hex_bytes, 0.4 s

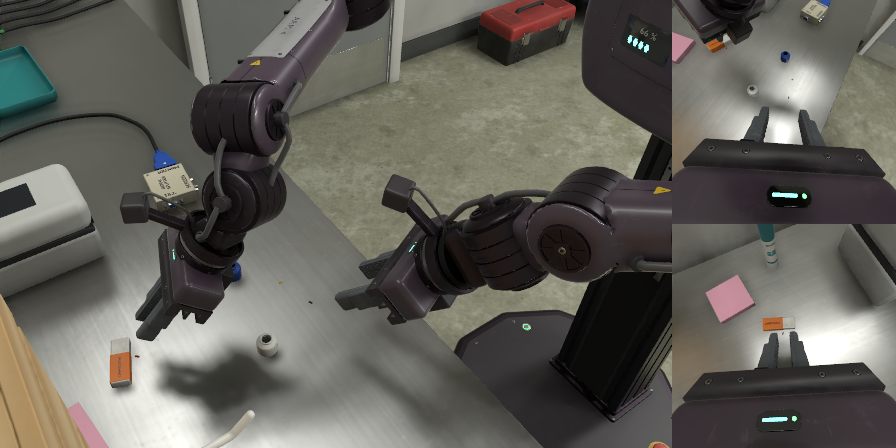R -216 596 444, -60 79 -16, -25 1 97, 16. L 26 553 463, -60 71 37, 53 0 85, 42. Camera 653, 0 70 71, 100 0 0

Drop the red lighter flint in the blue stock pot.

7497B99AA75480289BDAB7FB7FD7FA8008008009D6
